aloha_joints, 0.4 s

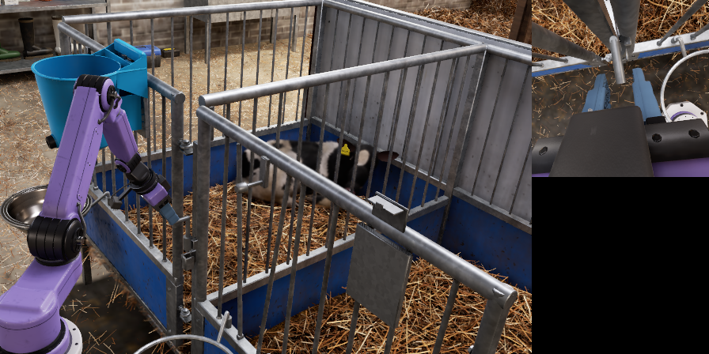R joints -48 4 39 111 -71 22 109, 459 351 921, 50 0 -87, 0 -100 0, 30. Camera -174 -820 1725, 56 69 -46, 80 -60 7
[-0.833, 0.064, 0.689, 1.929, -1.231, 0.380, 1.905, 0.32]

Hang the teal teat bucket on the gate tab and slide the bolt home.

[-0.816, 0.069, 0.800, 1.849, -1.318, 0.360, 1.978, 0.32]
